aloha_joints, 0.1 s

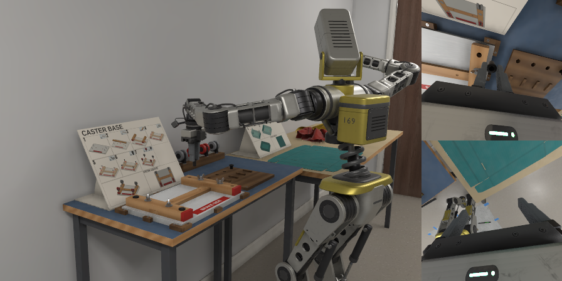R joints 24 109 0 114 -63 104 -156, 291 -408 319, 0 0 -100, 0 -100 0, 110. L joints 67 69 -66 97 83 -94 43, 434 387 119, 0 -1 -100, 29 -96 0, 21. Torso joints 401. Base. Camera -857 1342 506, 76 -62 -19, -63 -78 0
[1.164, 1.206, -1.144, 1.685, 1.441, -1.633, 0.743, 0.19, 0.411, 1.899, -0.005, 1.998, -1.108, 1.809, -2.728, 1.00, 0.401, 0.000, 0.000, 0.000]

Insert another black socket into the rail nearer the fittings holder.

[1.144, 1.269, -1.132, 1.657, 1.454, -1.615, 0.656, 0.00, 0.410, 1.899, -0.005, 1.998, -1.109, 1.809, -2.728, 1.00, 0.401, 0.000, 0.000, 0.000]
